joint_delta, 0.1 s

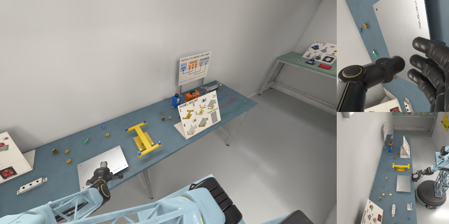R joints -94 47 -38 136 -128 26 32, 491 372 144, 77 1 -64, -62 25 -75, 9, tips 0 7 164, 30 39 178, 0 39 178, -30 38 178. Torso joints 631. Base. Camera 16 170 928, 68 -30 -67, -40 -92 0

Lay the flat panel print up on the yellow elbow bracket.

R505499507503442510465499t500500500i500501500m500500500r500501500 B500500500
